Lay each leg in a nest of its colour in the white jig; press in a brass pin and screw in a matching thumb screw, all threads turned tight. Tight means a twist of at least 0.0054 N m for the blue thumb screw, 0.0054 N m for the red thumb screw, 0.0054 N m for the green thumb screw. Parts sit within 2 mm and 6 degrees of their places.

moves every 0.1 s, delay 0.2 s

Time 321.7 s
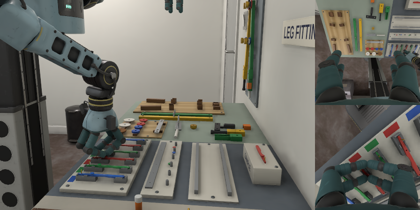C513 R462578432496600508588500547000t519493609i519506609m481508609r481492609e423484377 L513479519500600500488500401112t519566631i519434631m481434631r481566631e483438588

R500500501500510500500t500495500i500505500m500504500r500496500
R499500501
hold
R499499500500496500500i500502500
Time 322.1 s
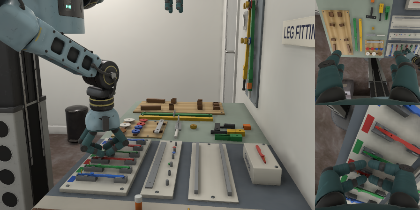C513 R462578432497600509594500533005t519489609i519510609m481511609r481489609e423484377 L513479519500600500488500401112t519566631i519434631m481434631r481566631e483438588

R496498499500475500500r500499500
R492497496500452500500
R491497494500435500500
R492497491500428500500
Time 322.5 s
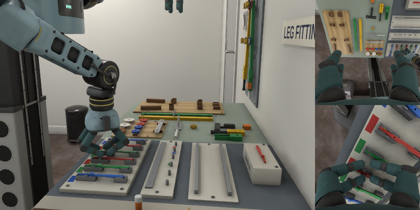C513 R461578431495600507578500562008t519488609i519512609m481512609r481488609e423483377 L513479519500600500488500401112t519566631i519434631m481434631r481566631e483438588

R494498490500426500500
R496499489500425500500
R498500488500425500500
R501501488500425500500
